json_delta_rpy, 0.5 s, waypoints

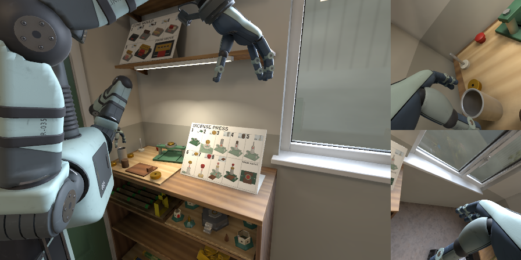R 473 -209 511, 0 0 -100, 100 0 0, 81, tips 13 -10 103, 18 89 104, 3 90 105, -11 90 102. L 67 615 140, 0 0 -100, -40 -92 0, 74, tips 12 4 105, 20 -84 106, 6 -83 105, -8 -34 55. Base. Camera 297 -560 507, 21 94 -26, 97 -23 -5

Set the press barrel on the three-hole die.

{"right": {"position": {"x": 0.4, "y": 1.3, "z": 0.1}}, "left": {"position": {"x": 0.7, "y": -0.9, "z": -41.9}, "rotation": {"roll": 0.0, "pitch": 0.1, "yaw": 0.0}, "grip": 0.73, "thumb": {"thumb_x": 0.1, "thumb_y": -8.3, "thumb_z": 0.0}, "index": {"index_x": -0.1, "index_y": 6.3, "index_z": 0.1}, "middle": {"middle_x": -0.1, "middle_y": 9.9, "middle_z": 0.0}, "ring": {"ring_x": 0.0, "ring_y": 0.0, "ring_z": 0.1}}}
